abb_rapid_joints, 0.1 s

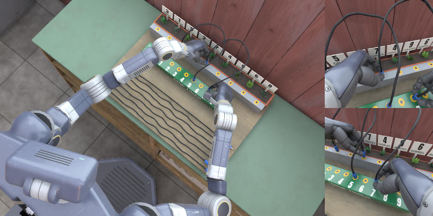R joints 35 57 -67 73 58 -50 37, 645 -85 79, 3 55 -83, 100 1 4, 1, tips 16 36 124, 17 58 125, 6 45 63, -10 43 56, -22 42 51. L joints 5 59 -34 52 38 -53 36, 722 8 110, 9 -56 -83, -100 -8 -6, 0, tips 16 -37 124, 17 -59 126, 7 -45 63, -10 -43 56, -22 -42 51. Torso joints 587. Base. Camera 170 -211 1363, 21 17 -96, 64 -77 1
T_ROB_R: MoveAbsJ [34.6,57.1,-66.6,73.5,58.4,-49.7,36.6], vmax, fine, tool0;
T_ROB_R: g_MoveTo 0.7;
T_ROB_R: Set_thumb [16.3,35.8,124.4];
T_ROB_R: Set_index [17.0,57.7,125.1];
T_ROB_R: Set_middle [6.5,45.4,63.1];
T_ROB_R: Set_ring [-10.5,43.3,56.2];
T_ROB_R: Set_little [-21.9,42.0,51.2];
T_ROB_L: MoveAbsJ [5.3,58.8,-34.5,52.4,38.2,-53.3,35.7], vmax, fine, tool0;
T_ROB_L: g_MoveTo 0.0;
T_ROB_L: Set_thumb [15.8,-36.9,123.8];
T_ROB_L: Set_index [16.7,-58.6,125.5];
T_ROB_L: Set_middle [6.8,-45.0,62.7];
T_ROB_L: Set_ring [-9.8,-42.7,55.9];
T_ROB_L: Set_little [-21.9,-41.9,51.0];
Set_torso [587.2];
Set_base [0.0,0.0,0.0];

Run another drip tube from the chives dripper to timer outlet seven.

T_ROB_R: MoveAbsJ [34.4,57.0,-66.7,73.1,58.4,-49.6,36.4], vmax, fine, tool0;
T_ROB_R: g_MoveTo 0.0;
T_ROB_R: Set_thumb [16.3,54.3,117.4];
T_ROB_R: Set_index [19.1,39.3,117.8];
T_ROB_R: Set_middle [6.5,45.4,63.0];
T_ROB_R: Set_ring [-10.2,43.1,56.4];
T_ROB_R: Set_little [-21.5,42.0,51.1];
T_ROB_L: MoveAbsJ [5.1,58.7,-34.5,51.8,38.2,-53.1,35.5], vmax, fine, tool0;
T_ROB_L: Set_thumb [16.3,-54.3,117.4];
T_ROB_L: Set_index [19.3,-40.1,118.3];
T_ROB_L: Set_middle [6.6,-44.6,63.1];
T_ROB_L: Set_ring [-9.9,-42.4,55.7];
T_ROB_L: Set_little [-21.5,-41.6,51.2];
